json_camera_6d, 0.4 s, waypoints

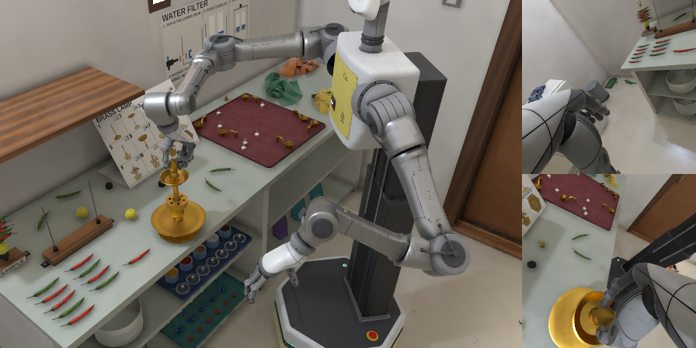R -279 -32 1554, -30 86 41, 77 -3 64, 27, tips 15 26 134, 26 68 136, 7 70 136, -11 44 71. L 29 285 1235, -3 80 60, 95 -17 27, 104, tips 9 10 133, 25 -112 135, 7 -113 135, -11 -113 131. Base. Camera 1189, 2 -80 -60
{"right": {"position": [-0.279, -0.032, 1.554], "rotation": [-0.567, -0.505, 0.651, 0.767, -0.034, 0.641], "gripper": 0.027, "thumb": [0.015, 0.026, 0.134], "index": [0.026, 0.068, 0.136], "middle": [0.007, 0.070, 0.136], "ring": [-0.011, 0.044, 0.071]}, "left": {"position": [0.029, 0.285, 1.235], "rotation": [-0.322, -0.573, 0.754, 0.946, -0.174, 0.272], "gripper": 0.104, "thumb": [0.009, 0.010, 0.133], "index": [0.025, -0.112, 0.135], "middle": [0.007, -0.113, 0.135], "ring": [-0.011, -0.113, 0.131]}, "base": [0.000, 0.000, 0.000]}

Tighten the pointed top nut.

{"right": {"position": [-0.279, -0.030, 1.553], "rotation": [0.125, -0.592, 0.796, 0.924, 0.362, 0.124], "gripper": 0.009, "thumb": [0.016, 0.042, 0.131], "index": [0.025, 0.061, 0.134], "middle": [0.007, 0.061, 0.133], "ring": [-0.011, 0.044, 0.068]}, "left": {"position": [0.029, 0.285, 1.235], "rotation": [-0.322, -0.573, 0.754, 0.947, -0.174, 0.272], "gripper": 0.104, "thumb": [0.009, 0.010, 0.133], "index": [0.025, -0.112, 0.135], "middle": [0.007, -0.113, 0.135], "ring": [-0.011, -0.113, 0.131]}, "base": [0.000, 0.000, 0.000]}
